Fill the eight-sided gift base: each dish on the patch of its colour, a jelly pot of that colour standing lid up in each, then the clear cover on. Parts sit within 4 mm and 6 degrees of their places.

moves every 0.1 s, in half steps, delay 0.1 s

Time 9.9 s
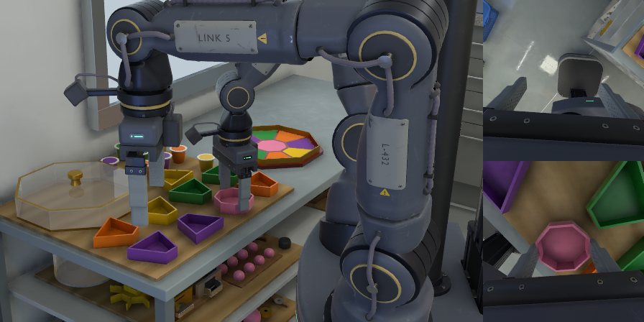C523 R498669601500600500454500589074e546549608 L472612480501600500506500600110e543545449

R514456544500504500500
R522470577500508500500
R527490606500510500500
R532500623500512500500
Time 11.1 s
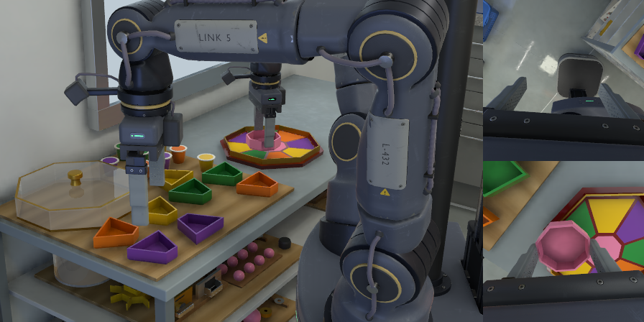C523 R515660668500600499475501597074e548553617 L472612480501600500506500600110e543545449

R522522577502508501500
R513526543
R505522516
R502512501
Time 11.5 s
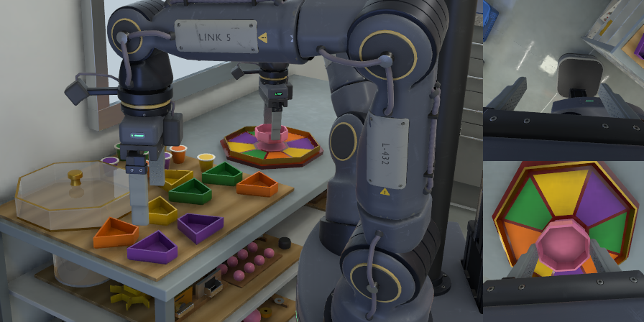C523 R520665686500600499481501598074e543561627 L472612481501600500506500600110e543545449

hold
hold
hold
R501498498
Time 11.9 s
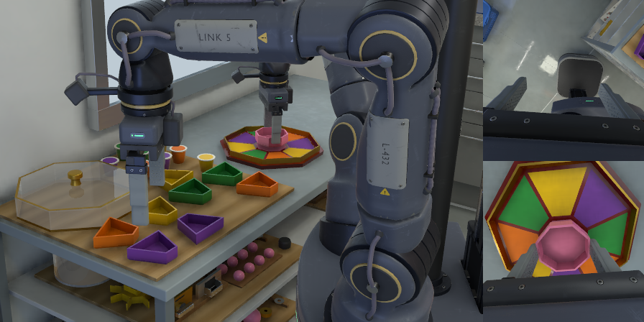C523 R520666686500600500481500598074e543561628 L472612480501600500506500600110e543545449

hold
R501502498
R501508498
R501510498
R501510498502502501510
hold
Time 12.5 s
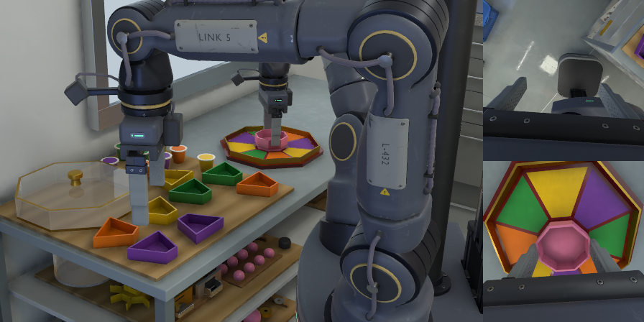C523 R520668686500600500481500598074e542562628 L472612480501600500506500600110e543545449

R501500498500500500500
hold
R501496498
R504486498
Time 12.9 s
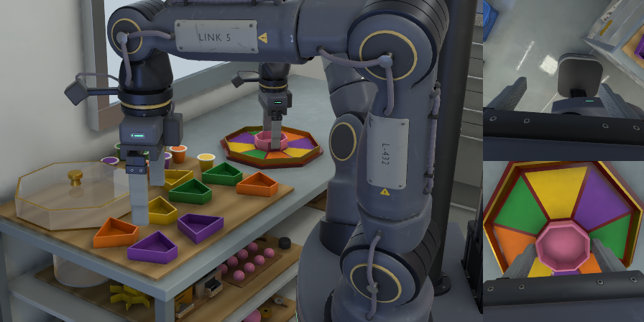C523 R519669687500600500481500598084e542562629 L472612480501600500506500600110e543545449

R501472496500500500460
R493460487500494500460
R483458472500488500460
R466470446500478500500
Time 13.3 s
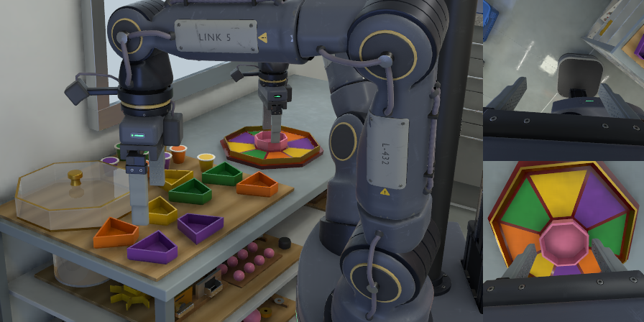C523 R519664685500600500479500598084e543560626 L472612481501600500506500600110e543545449

R450488421500468500460
R439498408500460500460
R431498399500454500500
R431498396500454500500
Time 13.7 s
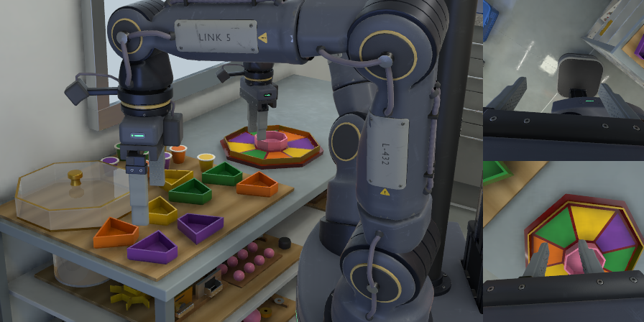C523 R510661673500600500462500592044e545555619 L472612480501600500506500600110e543545449

R432498398500456500500
R434498402500456500500
R438498407500458500500
R450502424499468502500
